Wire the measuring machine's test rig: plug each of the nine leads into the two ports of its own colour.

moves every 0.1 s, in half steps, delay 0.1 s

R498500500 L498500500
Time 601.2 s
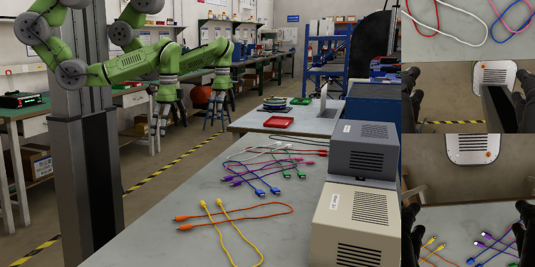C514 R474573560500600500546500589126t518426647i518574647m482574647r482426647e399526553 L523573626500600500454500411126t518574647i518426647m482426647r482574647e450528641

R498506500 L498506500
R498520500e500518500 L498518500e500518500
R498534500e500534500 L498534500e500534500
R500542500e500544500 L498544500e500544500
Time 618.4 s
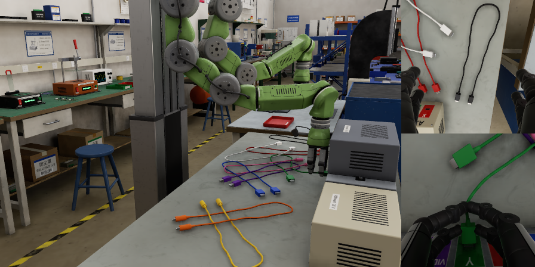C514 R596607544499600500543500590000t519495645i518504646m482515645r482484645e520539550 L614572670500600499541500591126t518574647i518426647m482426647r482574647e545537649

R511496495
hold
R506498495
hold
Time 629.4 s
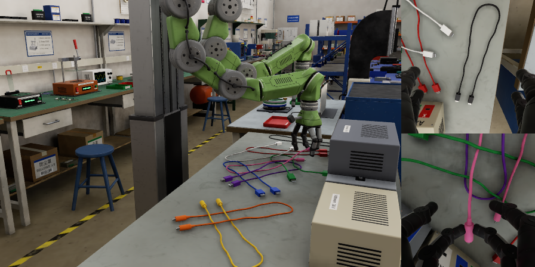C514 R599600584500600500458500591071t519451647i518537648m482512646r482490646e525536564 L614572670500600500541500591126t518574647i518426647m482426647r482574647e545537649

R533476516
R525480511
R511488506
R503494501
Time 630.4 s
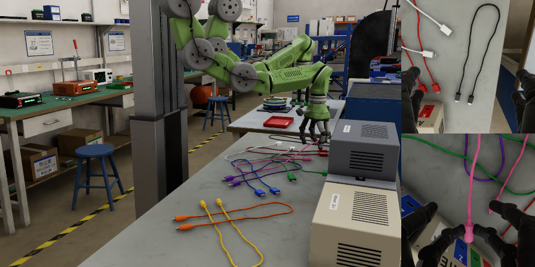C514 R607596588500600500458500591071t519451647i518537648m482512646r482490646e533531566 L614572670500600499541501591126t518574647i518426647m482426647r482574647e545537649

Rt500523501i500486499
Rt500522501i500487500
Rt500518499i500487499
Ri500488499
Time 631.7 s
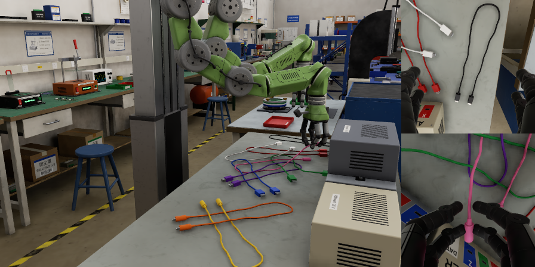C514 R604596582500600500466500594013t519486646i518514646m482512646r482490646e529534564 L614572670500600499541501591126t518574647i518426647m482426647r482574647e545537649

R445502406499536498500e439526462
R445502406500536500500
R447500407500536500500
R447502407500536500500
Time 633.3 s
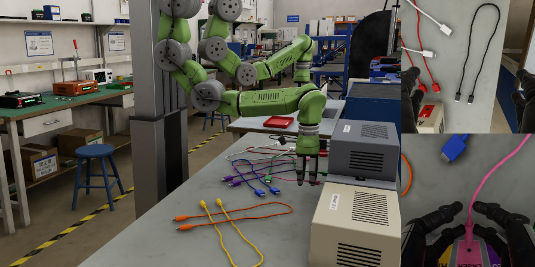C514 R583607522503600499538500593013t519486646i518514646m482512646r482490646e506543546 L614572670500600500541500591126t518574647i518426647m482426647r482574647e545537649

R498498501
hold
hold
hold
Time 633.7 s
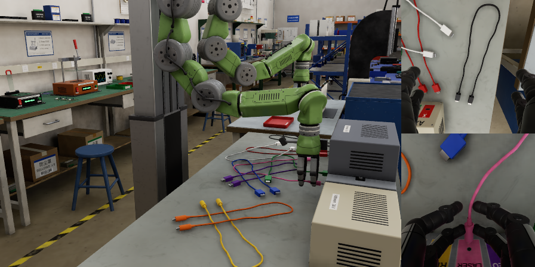C514 R583607522503600499538500592013t519486646i518514646m482512646r482490646e507543546 L614572670500600500541500591126t518574647i518426647m482426647r482574647e545537649

R500500500
hold
hold
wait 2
R500498500
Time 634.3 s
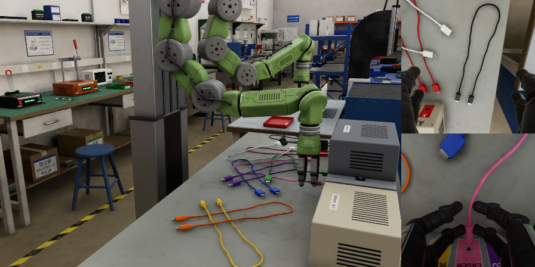C514 R583607522503600499538500592013t519486646i518514646m482512646r482490646e507543546 L614572670500600500541500591126t518574647i518426647m482426647r482574647e545537649

R507500497
R515500493
R516498491
R512498492
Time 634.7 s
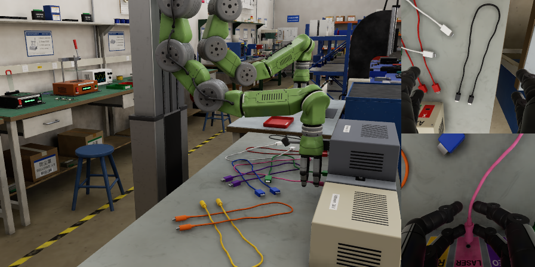C514 R585608522503600499538500593013t519486646i518514647m482512646r482490646e509543545 L614572670500600500541500591126t518574647i518426647m482426647r482574647e545537649

R510498493
R510498493
hold
R507496497
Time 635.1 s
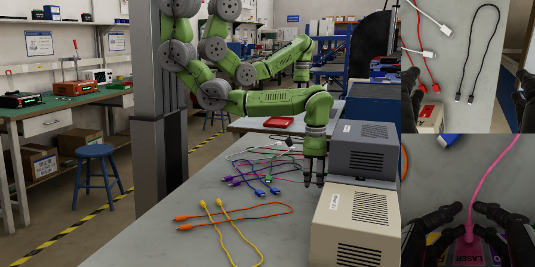C514 R587608520503600499538500593013t519486646i518514647m482512646r482490645e512542544 L614572670500600499541500591126t518574647i518426647m482426647r482574647e545537649

hold
hold
R506498495
R510498493
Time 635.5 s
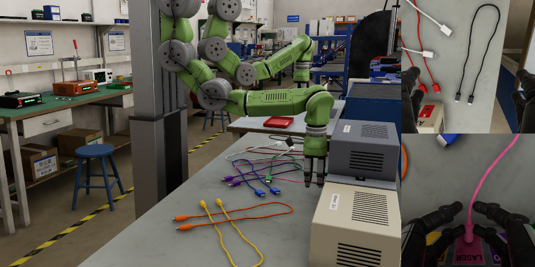C514 R587608520503600499538500593013t519486646i518514647m482512646r482490645e512542544 L614572670500600499541500591126t518574647i518426647m482426647r482574647e545537649

R516498491
R521496488
hold
hold
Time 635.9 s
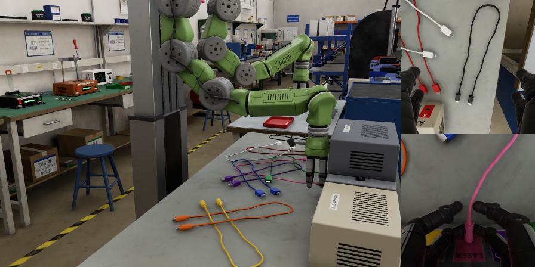C514 R589608520502600499538500593013t519486646i518514647m482512646r482490645e514542543 L613571670500600499541500591126t518574647i518426647m482426647r482574647e545537649

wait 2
R504498498
R496496502
R496498502
hold
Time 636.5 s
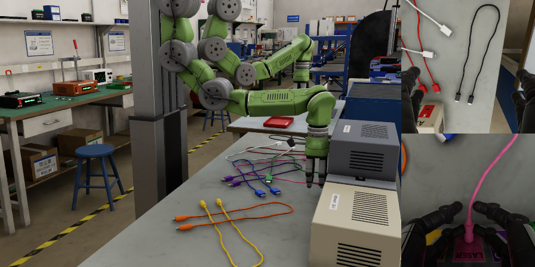C514 R588608520503600499538500593013t519486646i518514647m482512646r482490645e513542544 L614572670500600499541500591126t518574647i518426647m482426647r482574647e545537649

hold
hold
Rm500467481r500532480 L501502473502510499500t500497500i500503500m500503500r500497500
R499498498m500488495r500512495e502502499 L505508443502522499500t500492500i500509500m500509500r500491500e491496484
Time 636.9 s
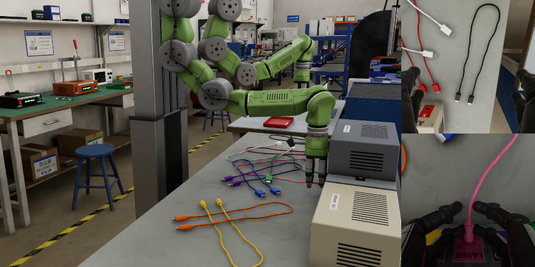C514 R588608520503600499538500592013t519486646i518514647m482512646r482490645e513542544 L614572670500600500541500591126t518574647i518426647m482426647r482574647e545537649

Rt500499500i500501500m500500501r500500501e504506498 L508514415500532500500t500488500i500512500m500512500r500488500e488492479
Rt500498500i500502500m500501500r500499500e502506499 L509516402498538501500t500489500i500511500m500511500r500489500e491488480
Rt500497500i500503500m500501500r500499500e502506499 L510516395500540500500t500492500i500511500m500511500r500489500e495488480
R498496501m500501499r500499499 L512514394499540498500t500494500i500511500m500511500r500489500e502492479
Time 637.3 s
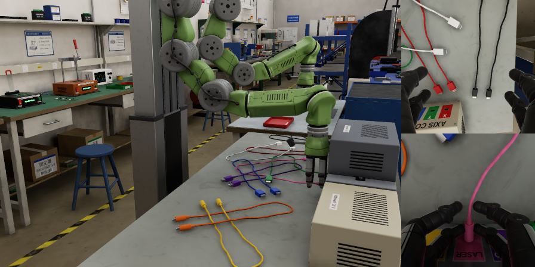C514 R588608520503600499538500593014t519485646i518515647m482515647r482488647e513543544 L616574654500600500558500581109t518562647i518438647m482438647r482562647e543536645

R495478502 L510516395497540499500t500495500i500511500m500511500r500489500e506502480
R493456503 L503516395497540499500t500495500i500511500m500511500r500489500
R489432500m500501500r500497500 L487516398497540499500t500493500i500511500m500511500r500489500
R484420494 L471514401499540498500t500492500i500511500m500511500r500489500
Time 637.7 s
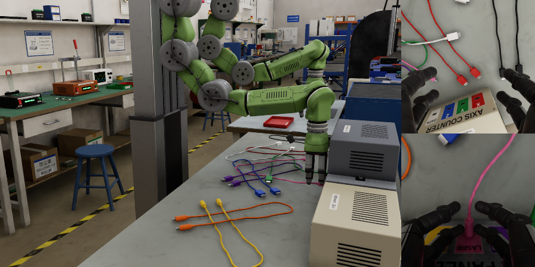C514 R588603520504600499538500592019t519483646i518517647m482515646r482487646e512543544 L618578633500600501579500561089t518555647i518450647m482450647r482550647e544535641

R464430473m500502501r500496501 L459514404497540499500t500491500i500512500m500512500r500488500
R440448446501502502500 L455516404498540501500t500491500i500512500m500512500r500488500
R427464430 L453516405498540501500t500491500i500512500m500512500r500488500
R423472427 L452516403498540501500t500492500i500512500m500512500r500488500
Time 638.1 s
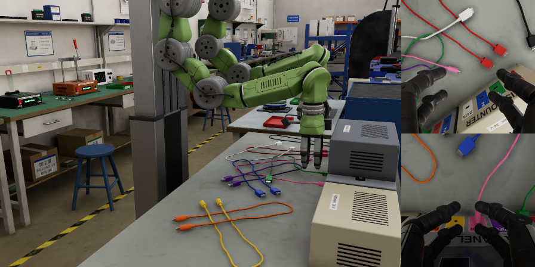C514 R581590515504600499538500592019t519483646i518517647m482517647r482483646e508540544 L611581612500600500593500536065t518545647i518464647m482464647r482536647e541537637

R423476425500500504500 L449516407498540501500t500489500i500511500m500511500r500488500
R423476425 L444516414498540501500t500488500i500506500m500506500r500494500
R423474425 L435516419498542501500t500488500i500505500m500505500r500495500
R422474428501502502500 L426516428498540501500t500494499i500502499m500502499r500498499
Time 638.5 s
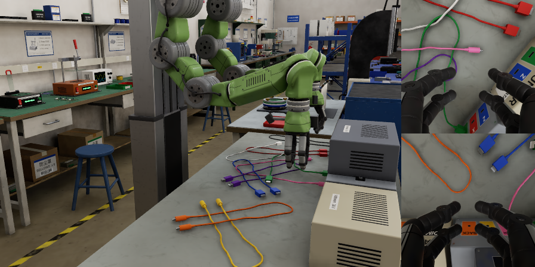C514 R566584499503600499539500592019t519483646i518517647m482517647r482483646e502539542 L601585593500600501600500508040t518533647i518476647m482476647r482524647e538538634

R422474428 L417518437498540501500t500492498i500514496m500514496r500486496
R422474428 L413516443498540501500t500497500i500501500m500501500r500499500
R419474431500500504500 L406516452498540501500t500496499i500505499m500505499r500495499
R415474437 L403516460498540501500t500489497i500512496m500512496r500489496
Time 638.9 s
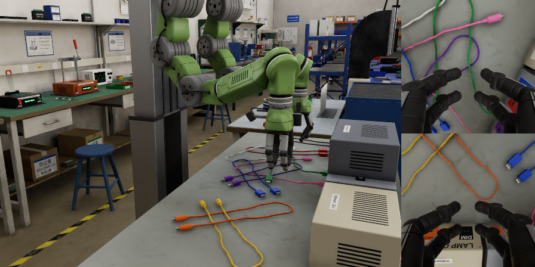C514 R550579484503600500540499592019t519483646i518517647m482517647r482483646e498538538 L585588579500600501598500479023t518523646i518484645m482484645r482515645e533540634

R412474445499502503500 L401516465498540501500t500499501i500496501m500496501r500504501e476516515
R411476454 L399516466498540501500
R424480466 L398516467499540503500t500505502
R443484475499500503500 L399516466499540503500
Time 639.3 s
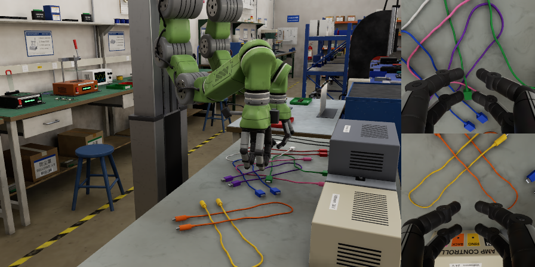C514 R533574472501600500540499591019t519483646i518517647m482517647r482483646e495536535 L565592570501600500588499452020t518520646i518484645m482484646r482516645e528543637

R470490487 L402516467499540503500
L401516465501540502500
L401516465501540502500
L404516466499540503500
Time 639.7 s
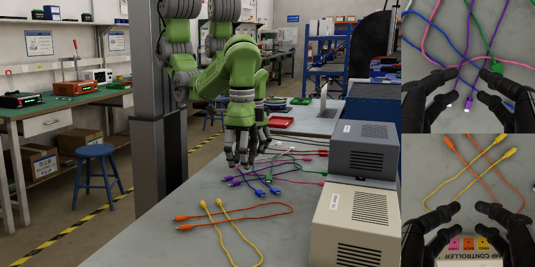C514 R525572468501600500540500592019t519483646i518517647m482517647r482483646e494535534 L544595563501600501570500428026t518521646i518479647m482479647r482521647e527544637

L418512473499534503500
L439508481498524501500
L465504491498512501500
hold
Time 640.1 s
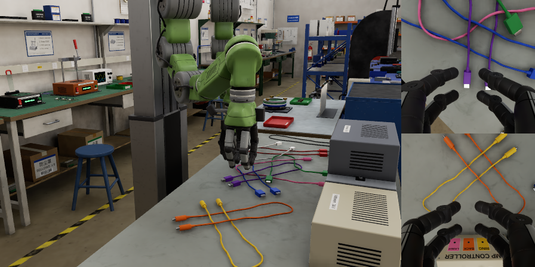C514 R525572468500600500540500592019t519483646i518517647m482517647r482483646e494535534 L527598556501600501551500414027t518521646i518479647m482479647r482521647e526544633

hold
hold
hold
hold
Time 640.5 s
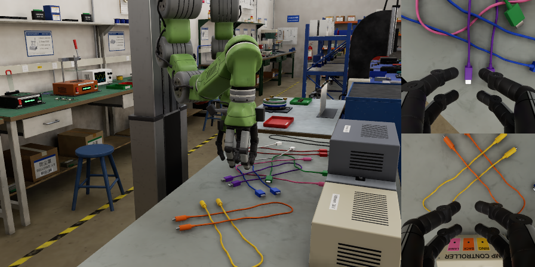C514 R525572468500600500540500591019t519483646i518517647m482517647r482483646e494535534 L526598556501600500550500413027t518521646i518479647m482479647r482521647e525544633

R497498503
L502500504
hold
hold
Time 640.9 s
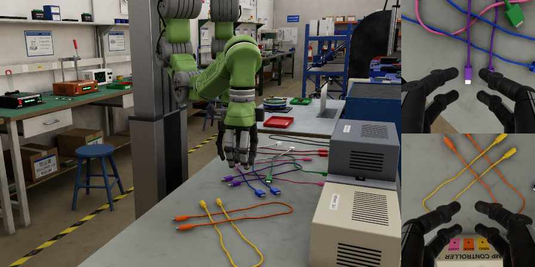C514 R525572468500600500540500591019t519483646i518517647m482517647r482483646e494535534 L526599556500600500550500413027t518521646i518479647m482479647r482521647e526544633

hold
L507524506
L513552509
L516568510
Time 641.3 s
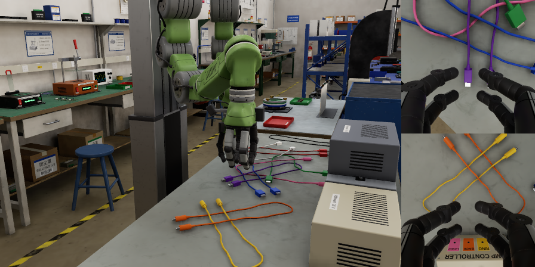C514 R525572468500600500540500591019t519483646i518517647m482517647r482483646e494535534 L527602557500600500550500413027t518521646i518479647m482479647r482521647e526545633

L513564509
L508554507
L502540504
L501522502
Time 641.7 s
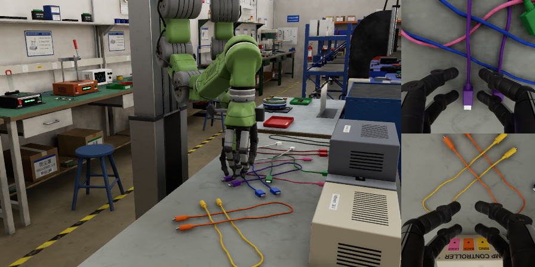C514 R525572468500600500540500591019t519483646i518517647m482517647r482483646e494535534 L530614558500600501550500413027t518521646i518479647m482479647r482521647e526548634

L499508503
hold
hold
Lt500498500i500502500m500502500r500498500
Lt500495500i500504500m500504500r500496500
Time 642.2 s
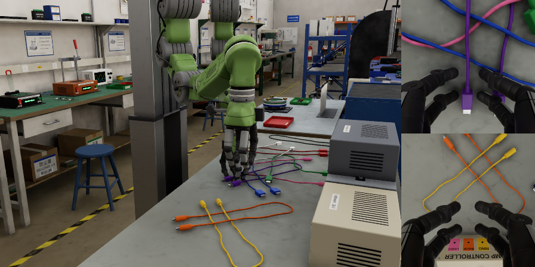C514 R525572468500600500540500591019t519483646i518517647m482517647r482483646e494535534 L529616557500600500550500413027t518521646i518479646m482479646r482521646e526548634

hold
Lt500495500i500504500m500504500r500496500
Lt500495500i500504500m500504500r500496500
Li500504500m500504500r500496500
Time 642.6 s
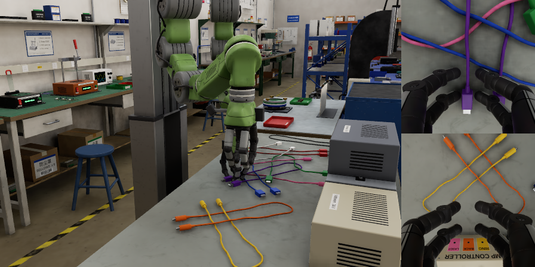C514 R525572468500600500540500591019t519483646i518517647m482517647r482483646e494535534 L529616557500600500550500413018t518516646i518482646m482483646r482517646e526548634

Lt500495500i500504500m500504500r500496500
Lt500496500i500504500m500504500r500496500
Lt500496500i500504500m500499500r500501500
Lt500496500i500504500r500501500
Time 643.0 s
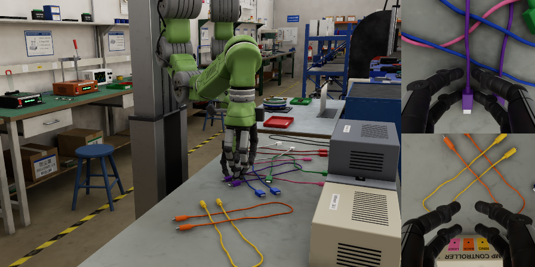C514 R525572468500600500540500591019t519483646i518517647m482517647r482483646e494535534 L530616557500600500549500413009t518511646i518486646m482485646r482515646e526548634

Lt500496500i500504500
Lt500496500i500504500
Lt500495500i500504500
Lt500495500i500505500
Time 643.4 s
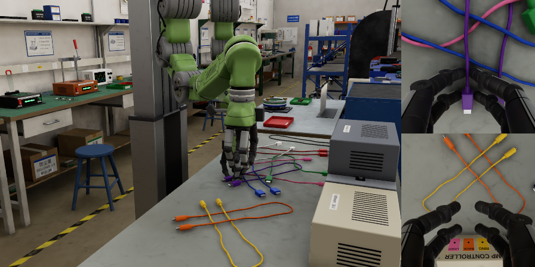C514 R525572468500600500540500591019t519483646i518517647m482517647r482483646e494535534 L530616557501600500549499413002t518508647i518489647m482484646r482515646e526548634

Lt500494500
Lt500498499i500502499r500499500
Lt500485492i500520490m500518493r500482493
Lt500474484i500536478m500534482r500466482
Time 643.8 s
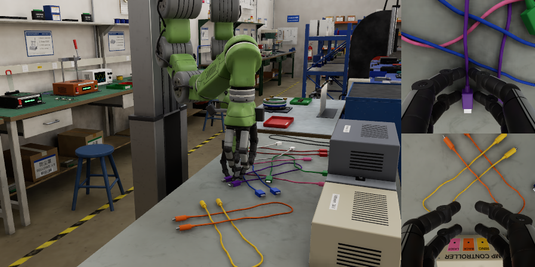C514 R525572468500600500540500591019t519483646i518517647m482517647r482483646e494535534 L530615557501600500550499413002t518507648i518489648m482484646r482515646e526548634

Lt500467477i500545467m500542472r500458471
Lr500459472
L499502507m500540473
L499488507i500543468
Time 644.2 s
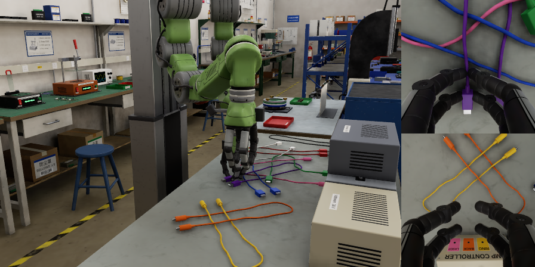C514 R525572468500600500540500591019t519483646i518517647m482517647r482483646e494535534 L530616557501600500549499413000t518506647i518491646m482487645r482512645e526548634

L498470505
L498448501
L499440503
L499446503
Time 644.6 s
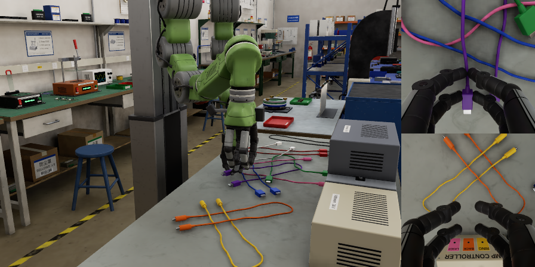C514 R525572468500600500540500591019t519483646i518517647m482517647r482483647e494535534 L529609558501600500550499413000t518506647i518491646m482487645r482512645e526547635

L499462503
L499480503
hold
hold
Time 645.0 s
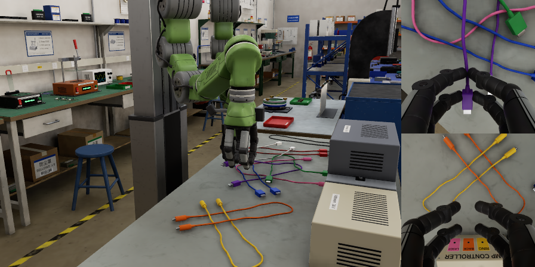C514 R525572468500600500540500591019t519483646i518517647m482517647r482483646e494535534 L529602558500600500550500413000t518506647i518491646m482487645r482512645e526545635

hold
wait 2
L499498503500460500500
L499498503500420500500
L499498503500400500500
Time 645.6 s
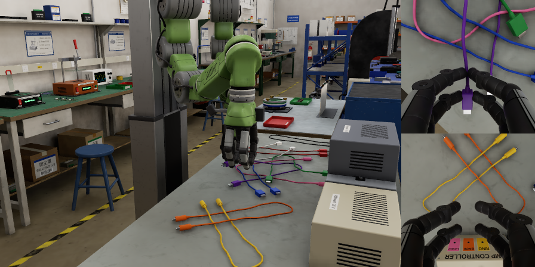C514 R525572468500600500540500591019t519483646i518517647m482517647r482483646e494535534 L529602558500600500558500418000t518506647i518491646m482487645r482512645e526545635

L499500503500400500500
L499500503500400500500
L500498500498400501500
L499498503498398501500
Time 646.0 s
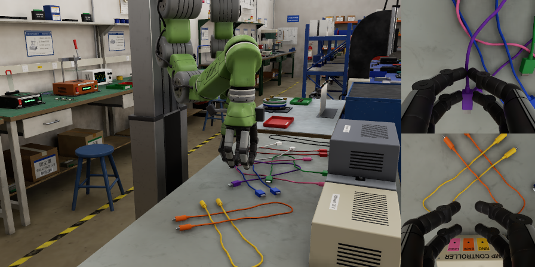C514 R525572468500600500540500591019t519483646i518517647m482517647r482483646e494535534 L529602558500600500597500476000t518506647i518491646m482487645r482512645e526543634

L503500503500404500500
L522498495500430500500
L542494486500458500500
L564490476497468499500
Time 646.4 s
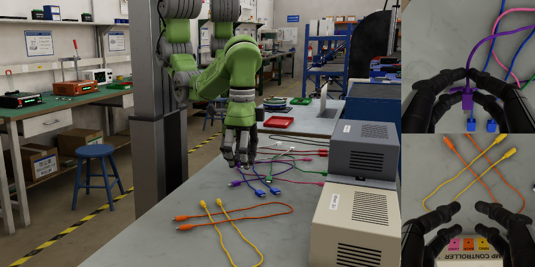C514 R525572468500600500540500591019t519483646i518517647m482517647r482483646e494535534 L531602557500600500592500539000t518506647i518491646m482487645r482512645e526541634

L576490470497466499500
L585490469499462498500e519498459
L585488469499462498500e523496454
L585486470498462496500e526492455
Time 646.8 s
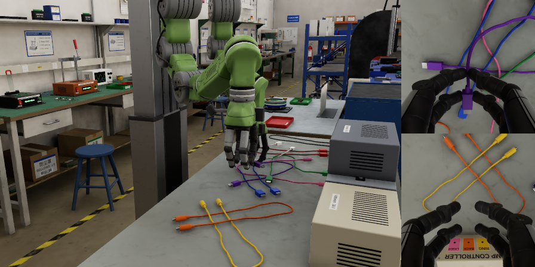C514 R525572468500600500540500591019t519483646i518517647m482517647r482483646e494535534 L546600551500600499580500560000t518506647i518491646m482487645r482512645e529540627

L585486469498462496500e530488454
L585488469498462496500
L585490469498464496500
L583500469498468496500
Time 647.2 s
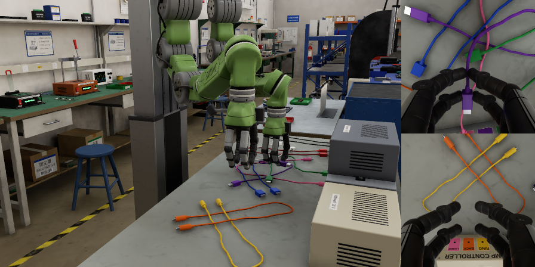C514 R525572468500600500540500591019t519483646i518517647m482517647r482483646e494535534 L564598544501600499560500580000t518506647i518491646m482487645r482512645e535538617

L578514469498472496500
L564532476497482499500
L548544481
L537540485
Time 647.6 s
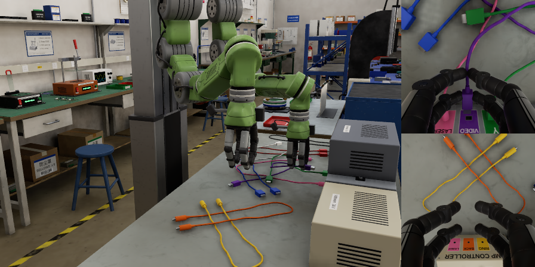C514 R525572468500600500540500591019t519483646i518517647m482517647r482483646e494535534 L580601538502600500544499590000t518506647i518491646m482487645r482512645e544534607

L531526486498500496500
L518512492
hold
hold
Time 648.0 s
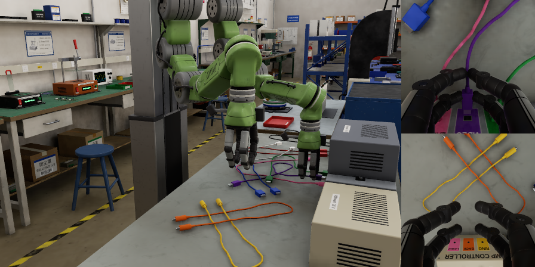C514 R525572468500600500540500591019t519483646i518517647m482517647r482483646e494535534 L587607535503600500543499590000t518506647i518491646m482487645r482512645e548534602

hold
hold
L507500501
L516500497
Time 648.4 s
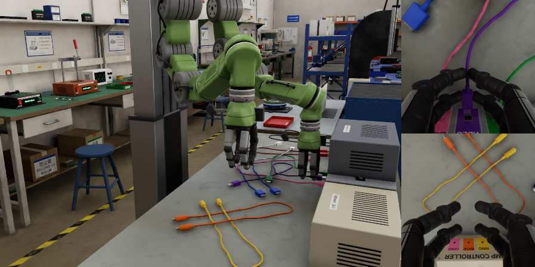C514 R525572468500600500540500591019t519483646i518517647m482517647r482483646e494535534 L587607535503600499543499590000t518506647i518491646m482487645r482512645e548534602

L518498496
L514498496
L512500497
L512498497
